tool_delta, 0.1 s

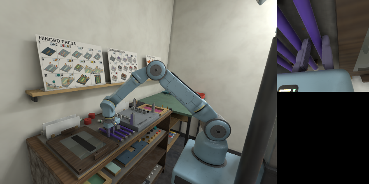R -155 425 682, 1 100 0, -57 0 -82, 24. Base. Camera 1254, 1 21 98, 100 -6 0

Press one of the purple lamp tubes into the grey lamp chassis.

R500500500500500500476
